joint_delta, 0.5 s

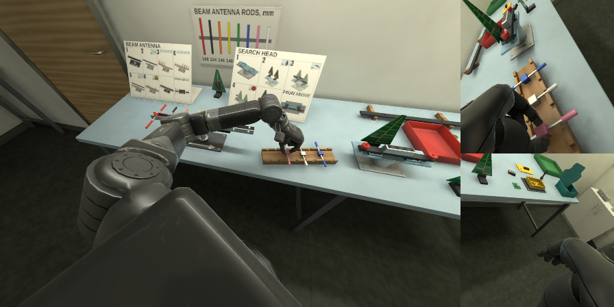R joints 64 124 -51 127 -89 61 -144, 278 -503 254, 1 1 -100, 92 -38 0, 96, tips 15 -12 123, 21 106 124, 4 106 125, -13 107 122, -28 104 102. L joints 51 47 -51 102 67 -65 -3, 498 174 49, 0 0 -100, -69 72 0, 5, tips 15 -33 124, 16 -60 125, 7 -44 69, -9 -40 61, -21 -40 55. Torso joints 298. Base. Head 45 50. Camera 62 53 542, 42 45 -79, 70 -71 -3

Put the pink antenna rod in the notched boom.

L591548552533613373484495t502486496i502513496m500500495r499499496l500499497 B500500500
